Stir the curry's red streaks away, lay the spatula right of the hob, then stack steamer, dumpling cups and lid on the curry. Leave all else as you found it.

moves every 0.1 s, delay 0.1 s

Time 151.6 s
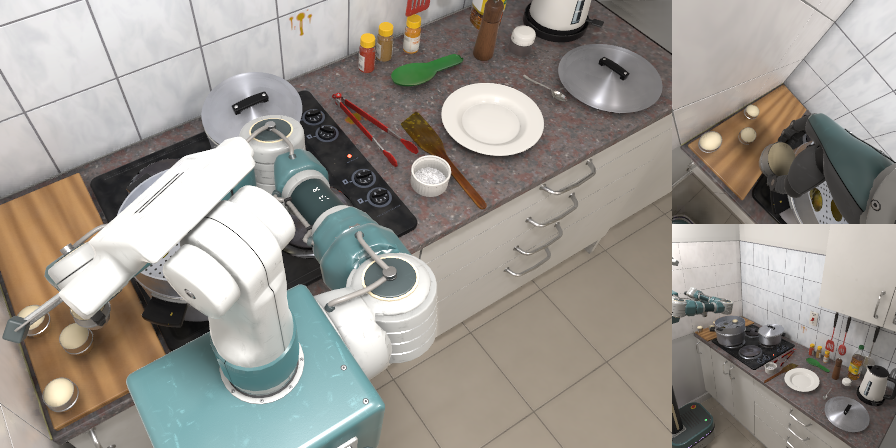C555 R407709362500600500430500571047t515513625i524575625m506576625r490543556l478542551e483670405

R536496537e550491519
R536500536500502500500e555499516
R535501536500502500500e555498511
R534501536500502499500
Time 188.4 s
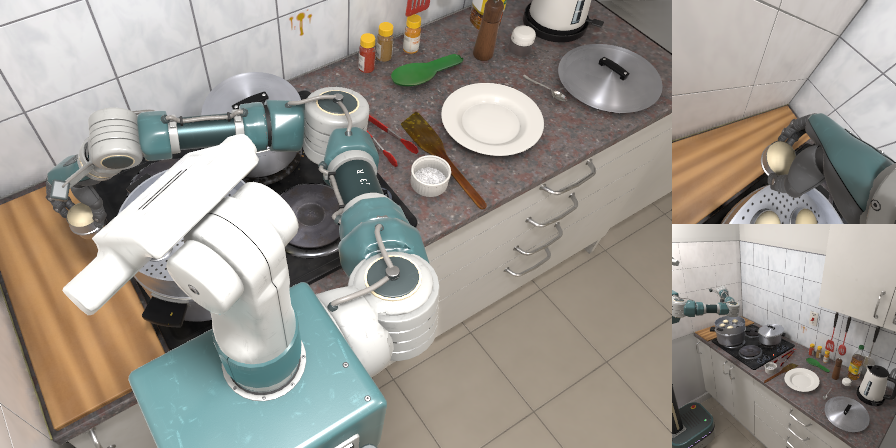C555 R399708403493599486410500543048t515515624i524577625m507578626r490542556l478541551e508669412

R547500526500499500500e550499503
R547500526
R547501525500498499500
R547500525
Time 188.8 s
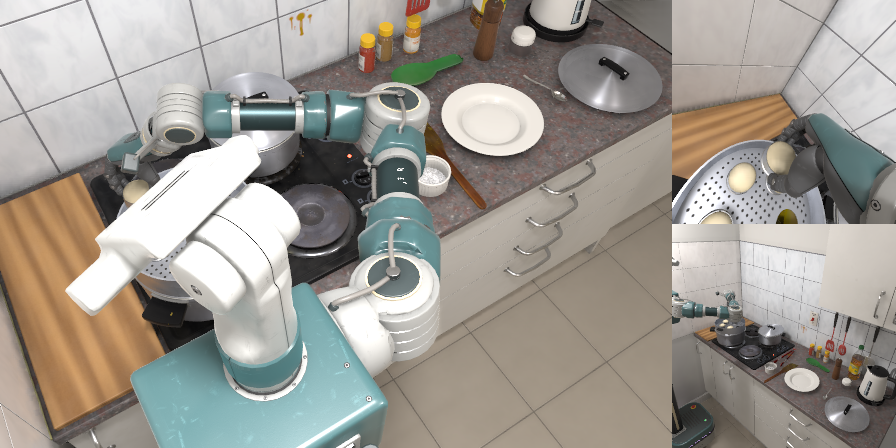C555 R420708415493599486409499542048t515515624i524577625m507578626r490542556l478541551e529668412

R546501526500499500500
R541508522500499500500
R531519517
R518526510e515505494
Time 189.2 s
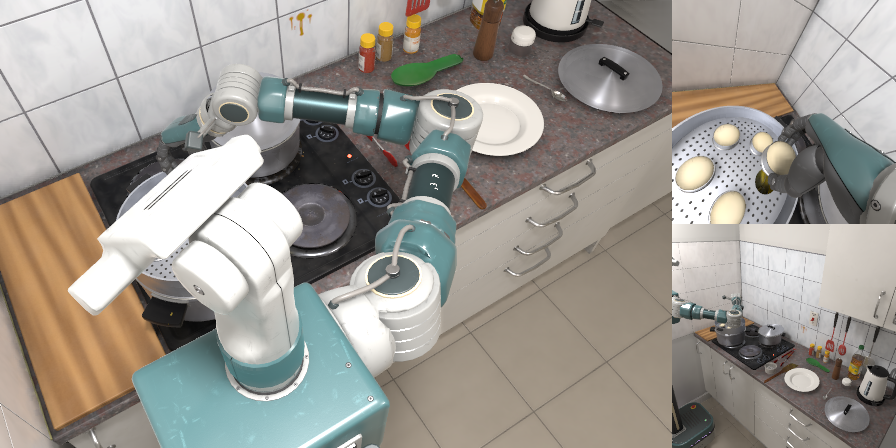C555 R438713426493599486409499540048t515515624i524577625m507578626r490542556l478541551e546670408

R507527503
R501519499
hold
hold
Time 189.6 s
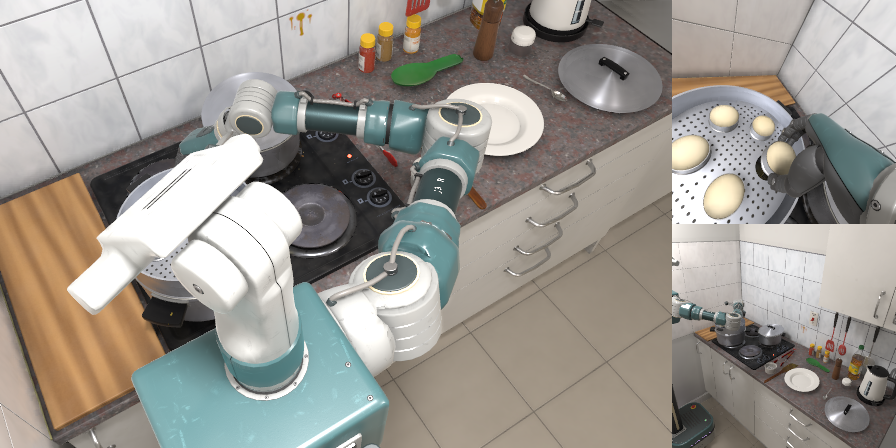C555 R440721427493599486408500540048t515515624i524577625m507578626r490542556l478541551e547672407

R500499499
hold
R499503498
R498509498
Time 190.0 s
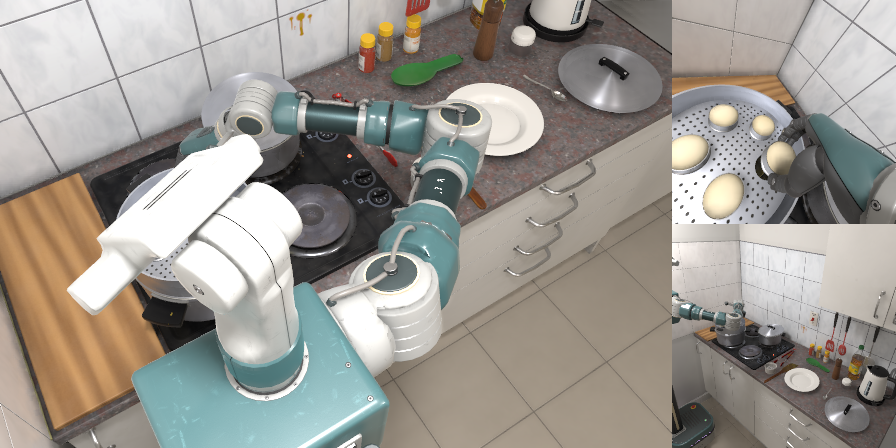C555 R440722427493599486408499540048t515515624i524577625m507578626r490542556l478541551e547672407

R498513499500500499500
R498513499
R499511498
R500510498
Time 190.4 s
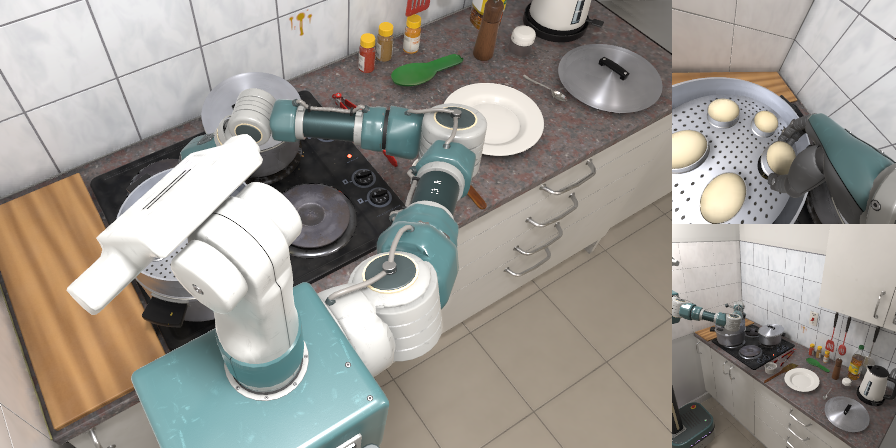C555 R439727427494599486408500540048t515515624i524577625m507578626r490542556l478541551e546674407

R500510498
R499510498
R499507498
hold
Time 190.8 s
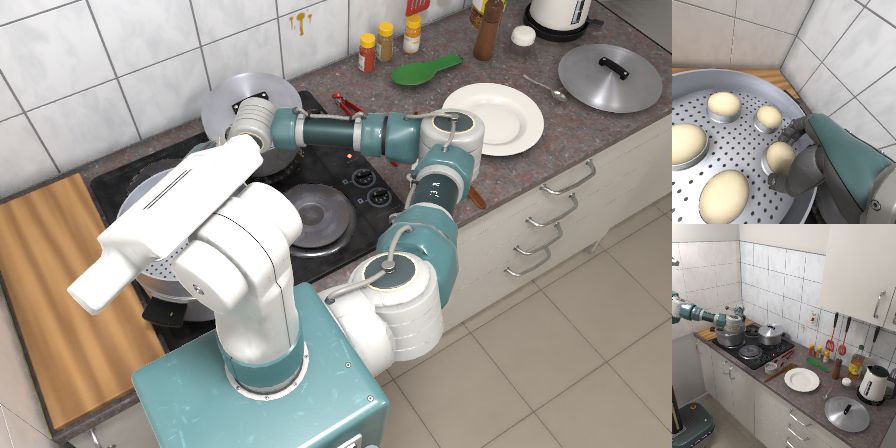C555 R440732427494599486408500540048t515514624i524577625m507577626r490542556l478541551e546676407

hold
hold
hold
hold
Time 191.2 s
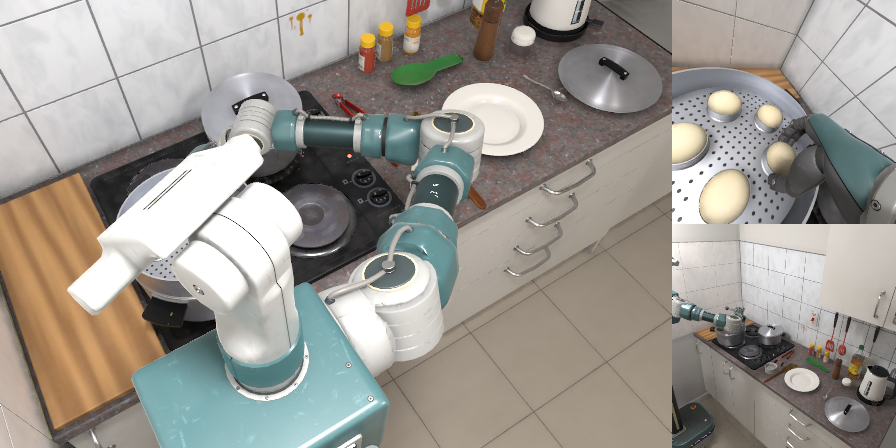C555 R440732427494599486408500540048t515514624i524577625m507577626r490542556l478541551e546676407

R498500498
hold
hold
hold
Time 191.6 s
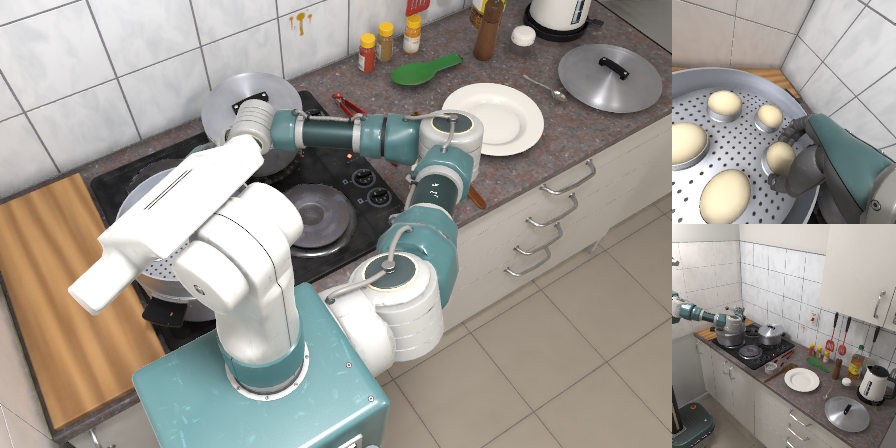C555 R439732427494599486408500540048t515514624i524577625m507577626r490542556l478541551e546676407

hold
hold
hold
hold
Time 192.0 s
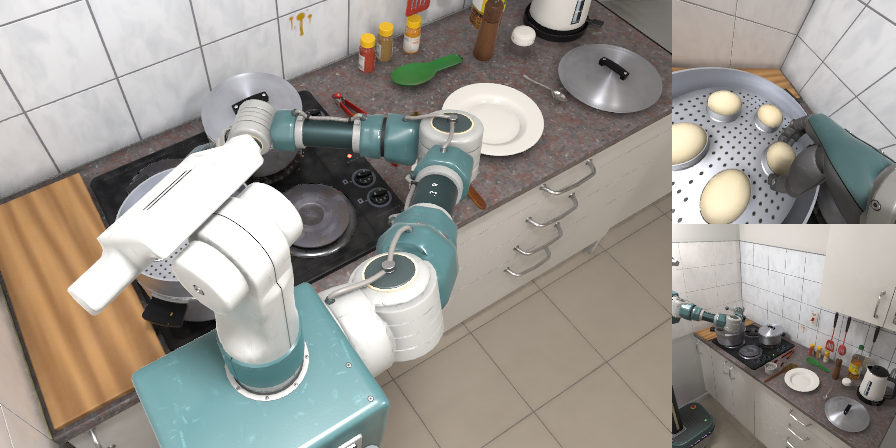C555 R439732427494599486408500540048t515514624i524577625m507577626r490542556l478541551e545676407

Rt501509500i499496500m500495499r500501500
Rt500503500i500499500m500499500r500501500
Rt500499500i500501500m500501500r500499500
Rt500499500i500502500m500502500r500499500
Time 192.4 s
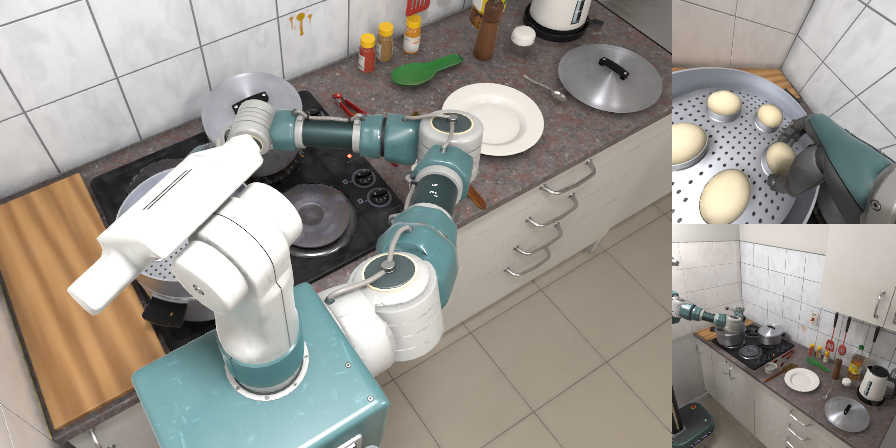C555 R439732427494599486408500540050t515513625i524577625m507578626r490543556l478541551e545676407

Rt500499500i500502500m500502500
Rt500498500i500503500m500503500
Rt500494500i500506500m500507500r500500502l500499501
Rt500493500i500508500m500508500r500500504l501497503
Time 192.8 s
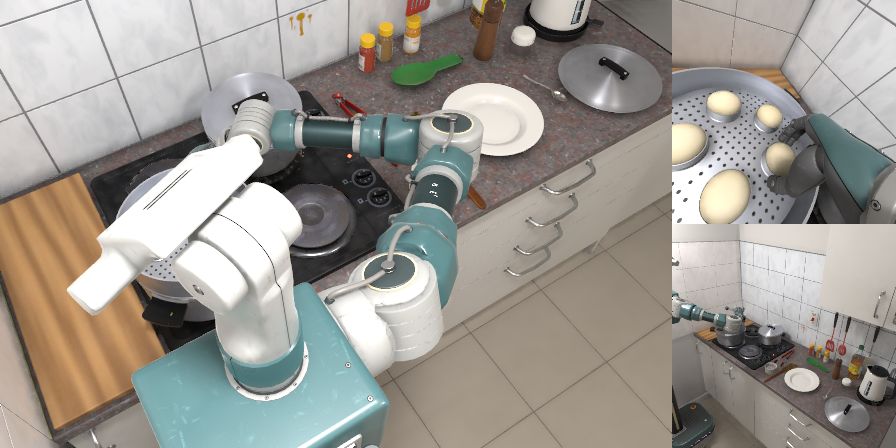C555 R439732427494599486408500540057t515510625i524581625m507582626r490542557l478541551e546676407

Rt500496500r500499503l500499505
Rr500499506l500499504
Rl500500502
Rr500499504l501500502
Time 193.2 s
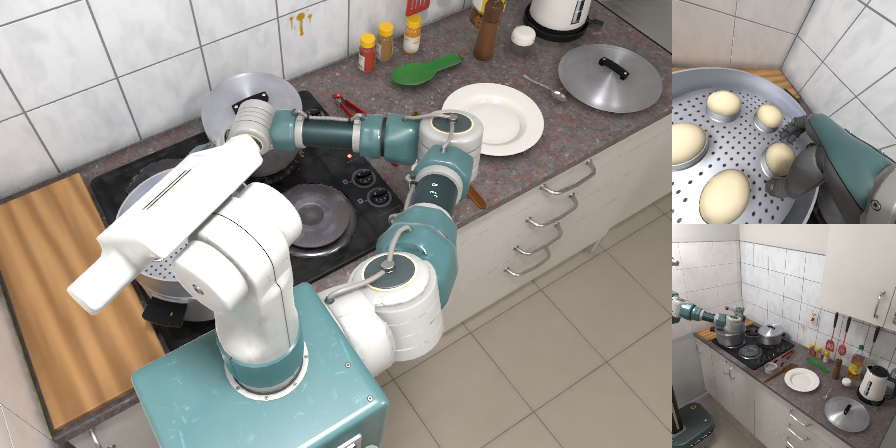C555 R439732427494599486408500540067t515505625i524587625m507588626r490541563l478539556e546676407

R499497498r500500502
R499486498r500500502l500500502
R500473498l500500502
R502462498
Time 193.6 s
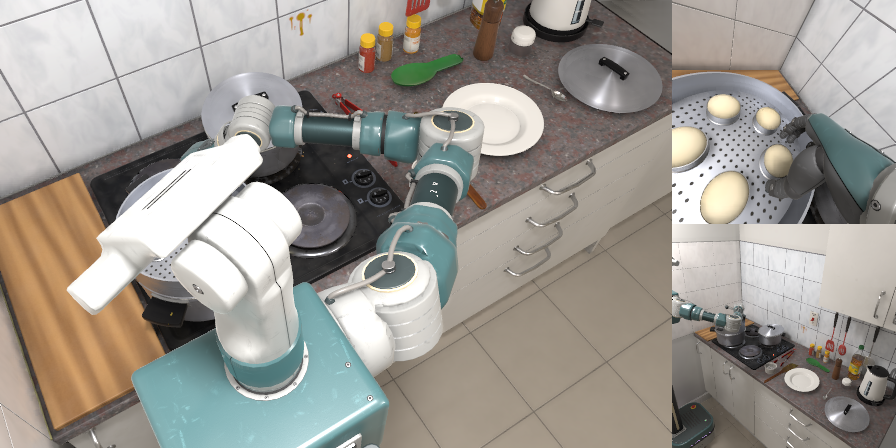C555 R439726427494599486408500540067t515505625i524587625m507588626r490540566l479539558e546674407

R506459500500503500500l500500501
R517467504500509499500e516483497
R528478508500515499500e523484493
R534489509500518498500
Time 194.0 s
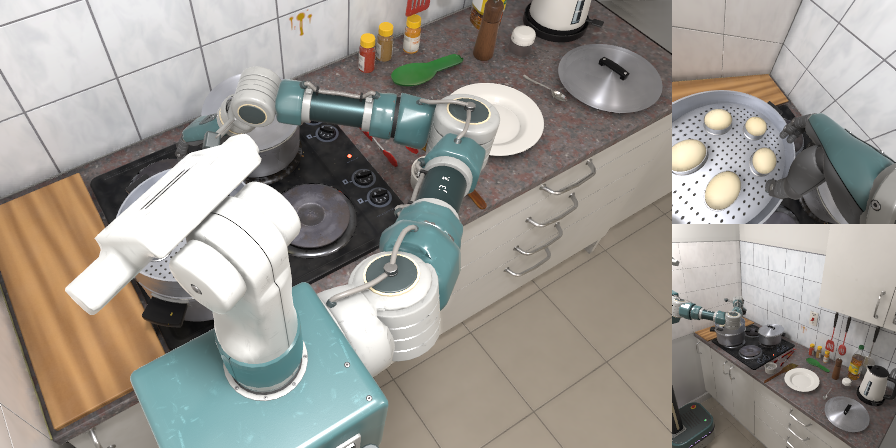C555 R446712429493599487414501552067t515505625i524587625m507588626r490540566l478539559e553667406

R536496510500519498500
R536500510501519498500
R535501510501518498500
R535501510500518498500m500500499
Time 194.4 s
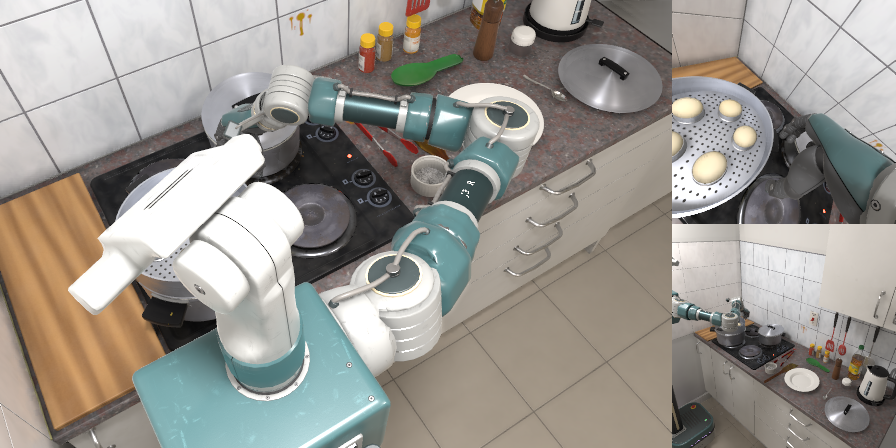C555 R462711434492599490432502574067t515505625i524587625m507588626r490540566l478539559e564665400

R536500511500519498500
R536500511500519498500
R535501511500519498500
R535502512500519498500
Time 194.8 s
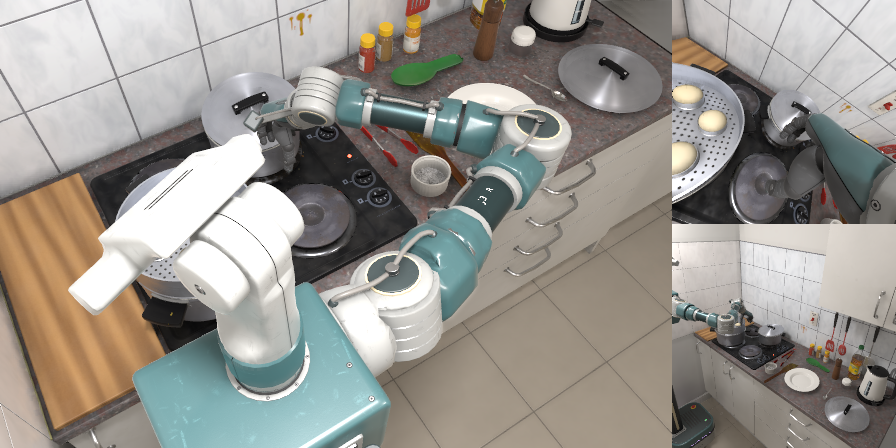C555 R478712440492599492456504590067t515505625i524587625m507588625r490540566l478539559e572663394

R535503512501519498500
R535504513501519498500
R535506514500519498500
R535507516500519498500
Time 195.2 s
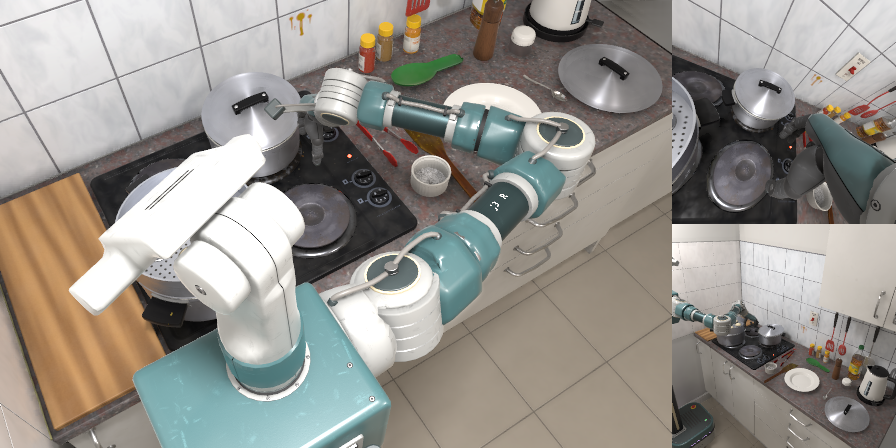C555 R494714447492600494484504599067t515505625i524587625m507588625r490540566l478539559e578662389

R535509516500519498500
R535511517500519498500
R535511518501519498500
R534512518501519498500
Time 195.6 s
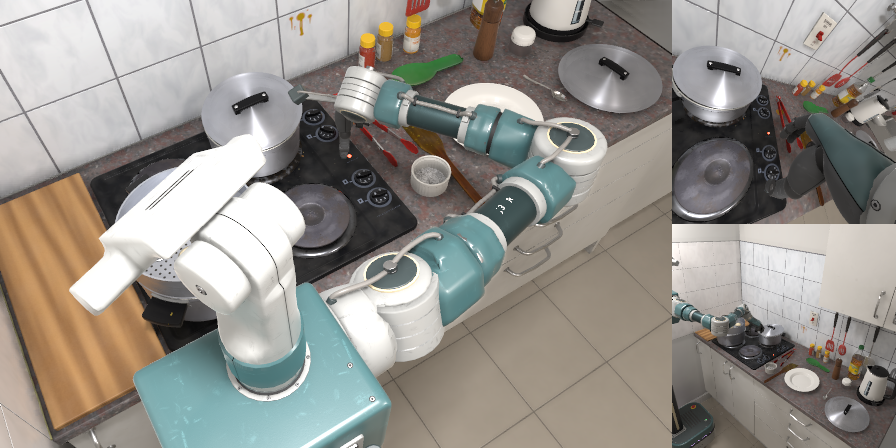C555 R510719455493600497513504599067t515505625i524587625m507588625r490540566l478539559e581662386

R534512518500519498500
R534512519500519498500
R534512518500519498500e498499503
R534512518501518498500
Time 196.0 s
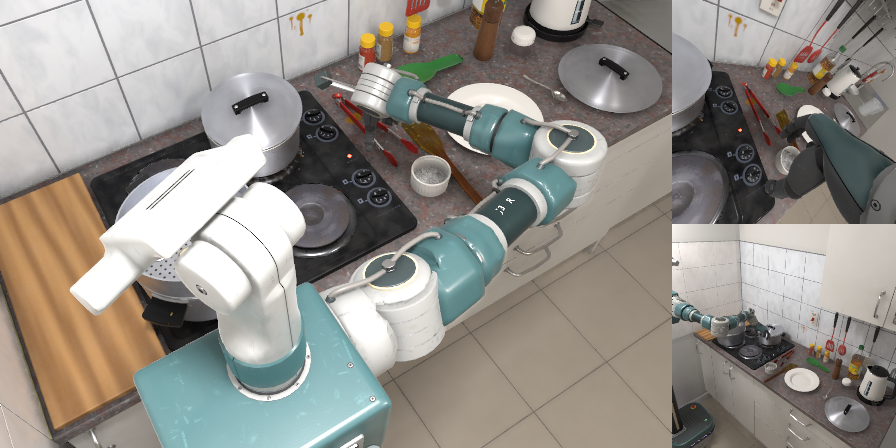C555 R525725464495600498541504591067t515505625i524587625m507588625r490540566l478539559e580662387

R534511519501518498500
R534512518500519498500
R534511519501519498500
R533512518501519498500
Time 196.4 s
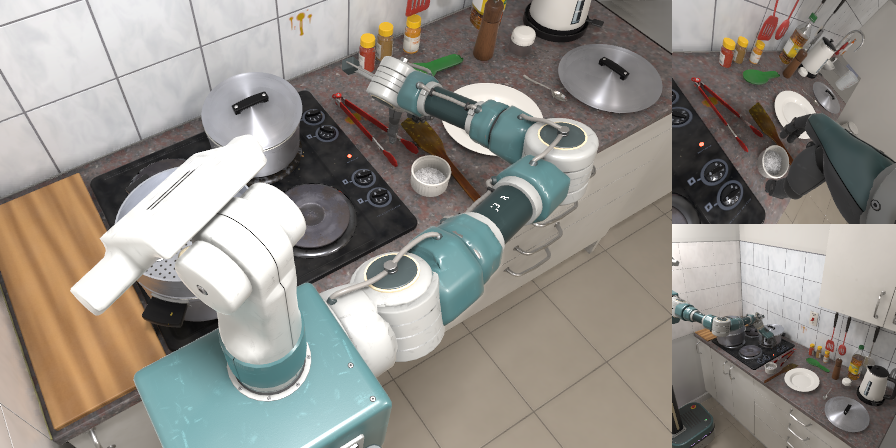C555 R540730473497600500565502576067t515505625i524587625m507588625r490540566l478539559e578664389

R531511516500517498500
R524508512500513498500
R516505508501509498500
R508502503501505499500
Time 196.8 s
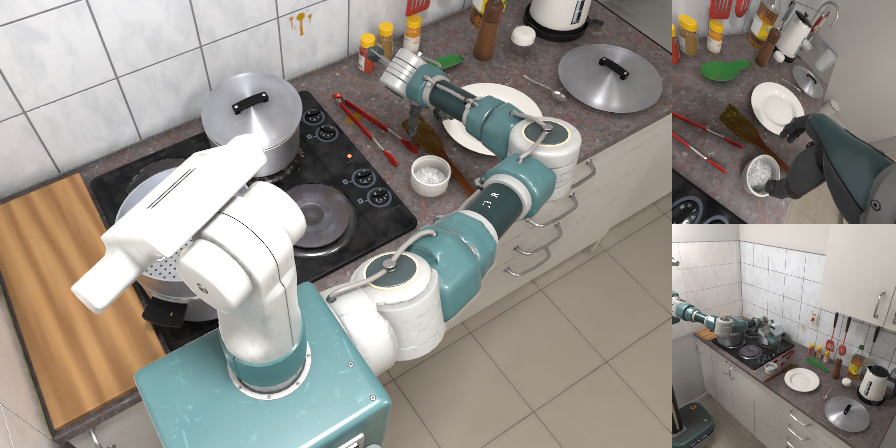C555 R551734479500600500579500561067t515505625i524587625m507588625r490540566l478539559e574666392

hold
hold
hold
B500499500
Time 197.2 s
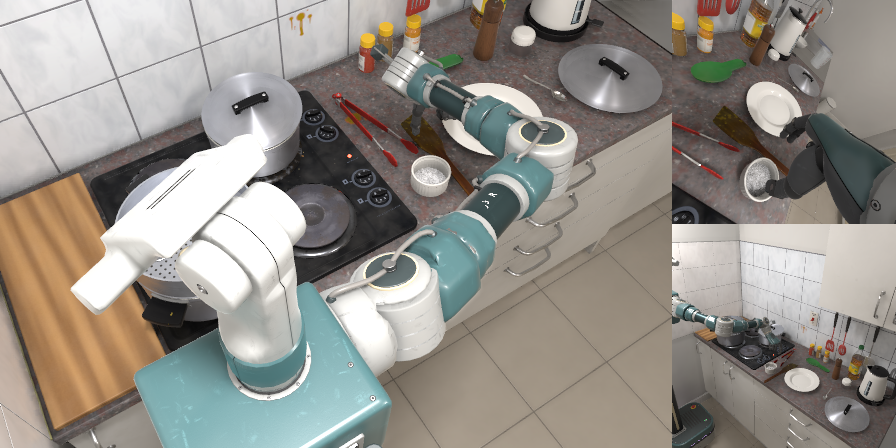C555 R552735479500600500580500560067t515505625i524587625m507588625r490540566l478539559e574666392

B500497500
B500494500
B500490500
B500487500
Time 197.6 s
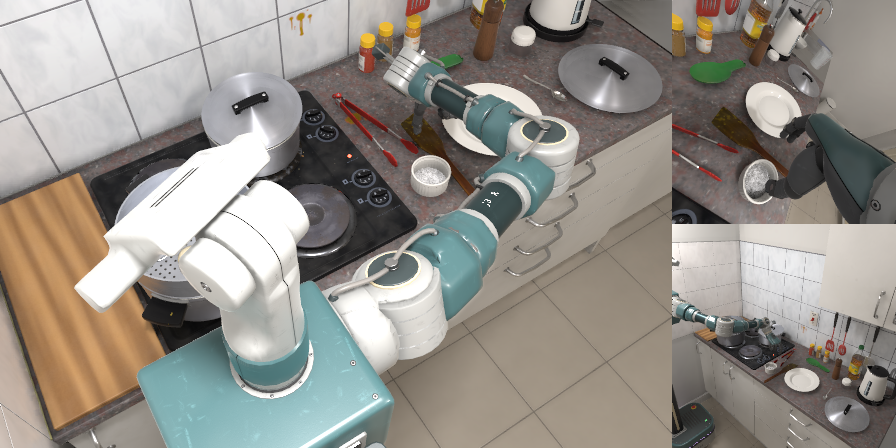C555 R554735480500600500580500560067t515505625i524587625m507588625r490540566l478539559e576666393

B500484500
B500481500
B500478500
B500475500
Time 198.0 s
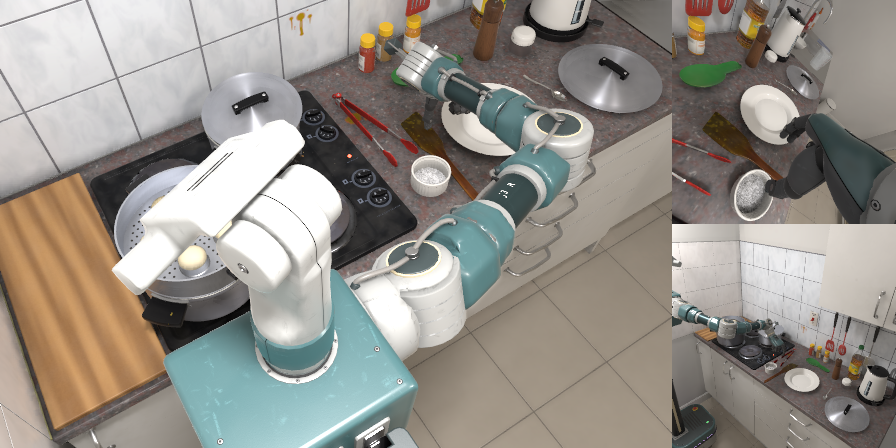C555 R561735485500600500580500560067t515505625i524587625m507588625r490540566l478539559e583666398

B500473500
B500471500
B501468500
B501465500
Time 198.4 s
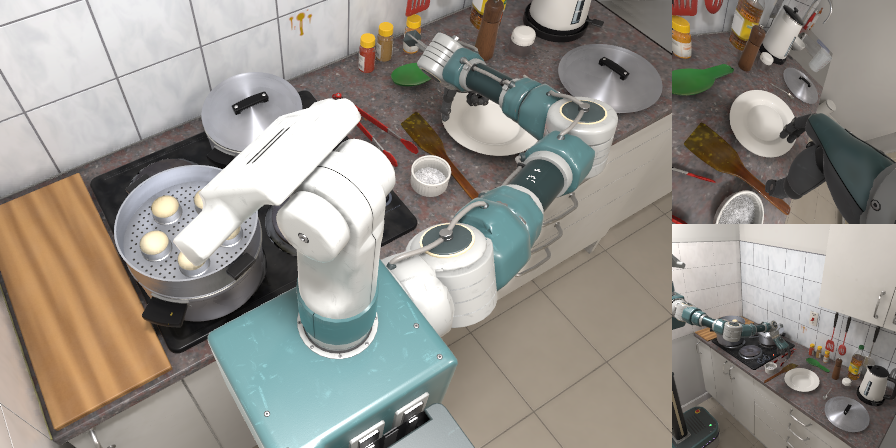C555 R572735491500600500580500560067t515505625i524587625m507588625r490540566l478539559e594666404

B500463501
B500462501
B500460500
B500458499
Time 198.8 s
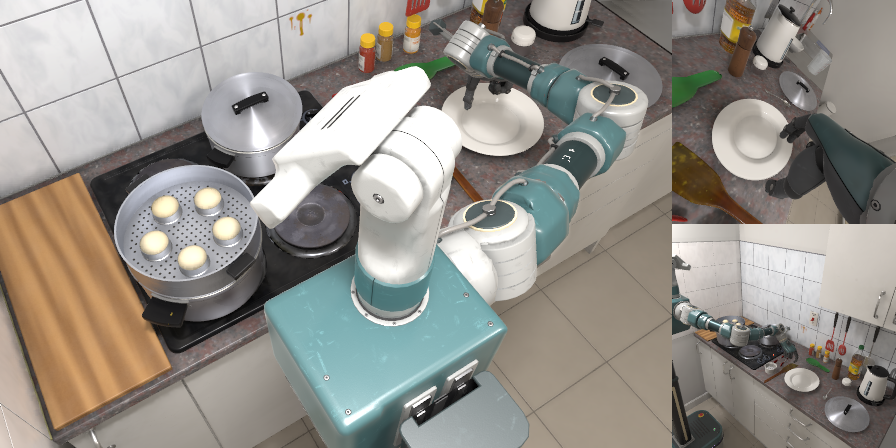C555 R586735500500600500580500560067t515505625i524587625m507588625r490540566l478539559e608666413

B500457500
B501456500
B501455500
B500454500
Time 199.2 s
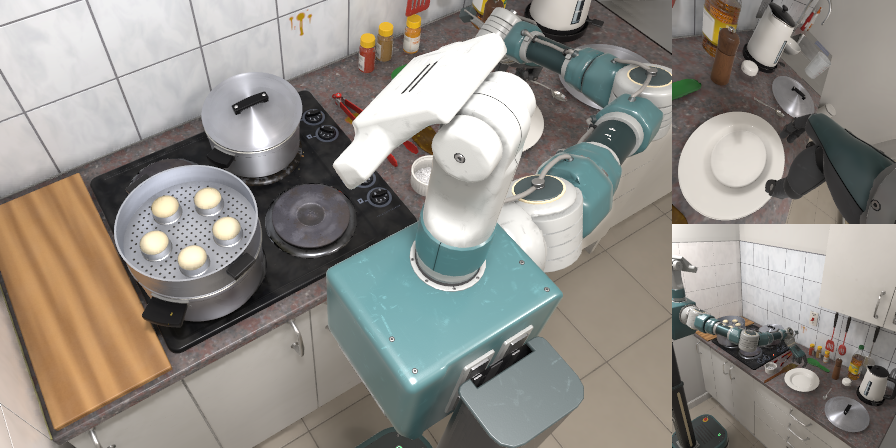C555 R602735510500600500580500560067t515505625i524587625m507588625r490540566l478539559e624666423

B500453501
B500452500
B500452500
B500453500
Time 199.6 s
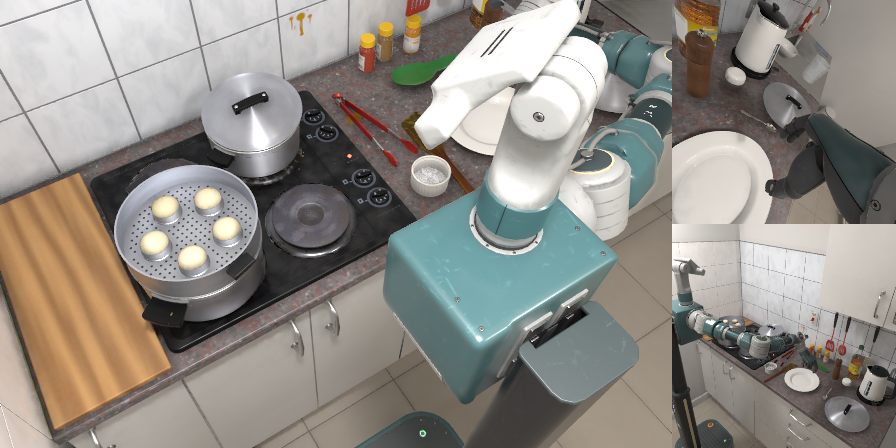C555 R620735521500600500580500560067t515505625i524587625m507588625r490540566l478539559e642666434

B500453500
B500454500
B500454500
B501455500
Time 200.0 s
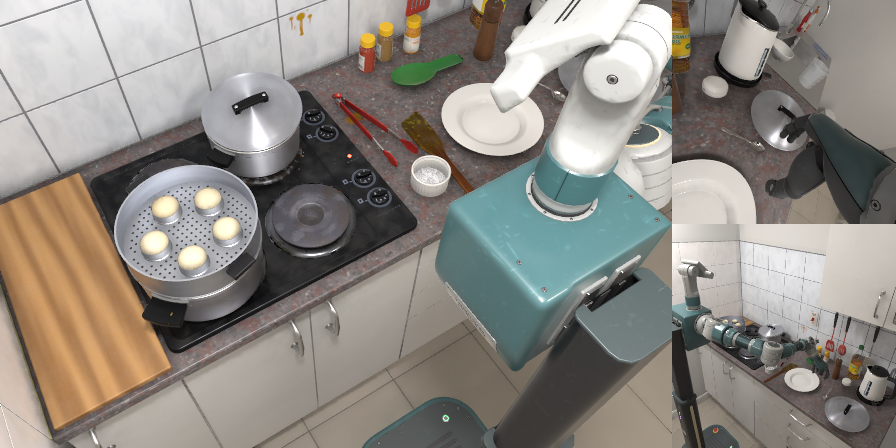C555 R637735532500600500580500560067t515505625i524587625m507588625r490540566l478539559e659666445

B501456500
B500457501
B500459501
B500460500
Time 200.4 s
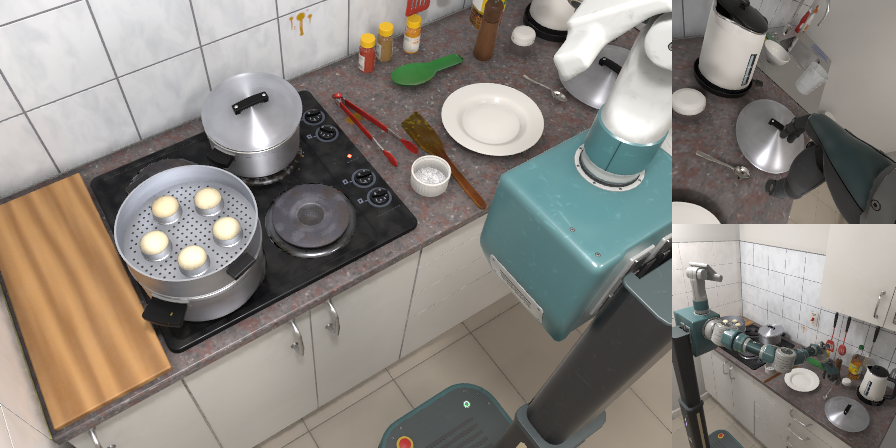C555 R653735542500600500580500560067t515505625i524587625m507588625r490540566l478539559e675666455

B500462499
B500464500
B500467500
B501469500
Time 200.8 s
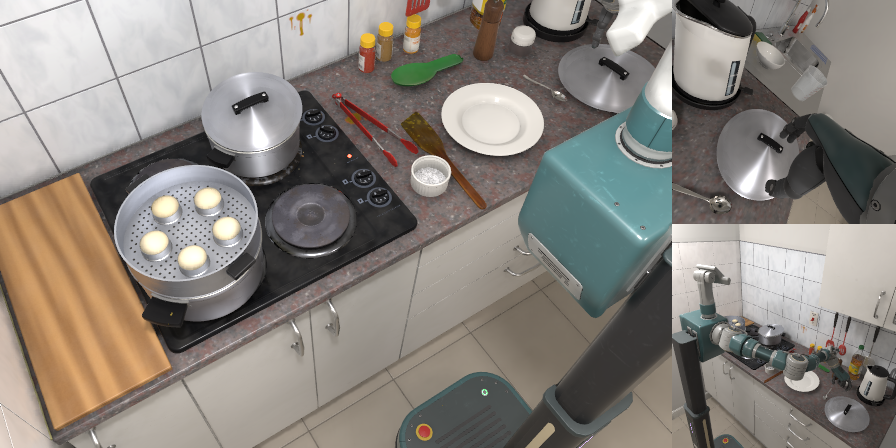C555 R667735550500600500580500560067t515505625i524587625m507588625r490540566l478539559e689666463

B501471500
B500474501
B500477500
B500479500
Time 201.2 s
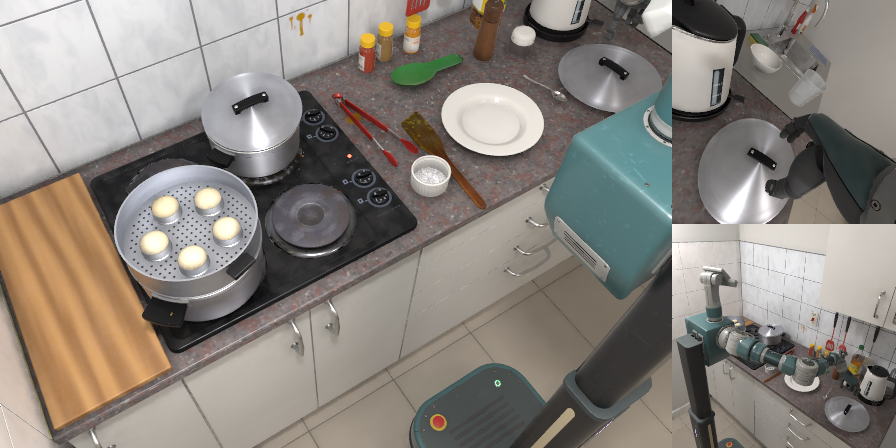C555 R676735556500600500580500560067t515505625i524587625m507588625r490540566l478539559e699666469

B500482500
B500485500
B500489500
B500492500
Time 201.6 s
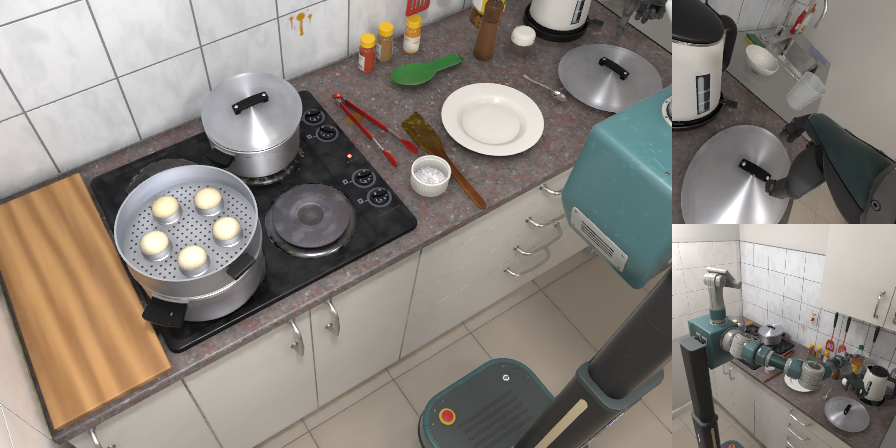C555 R682735560500600500580500560067t515505625i524587625m507588625r490540566l478539559e705666473

B500495500
hold
hold
hold
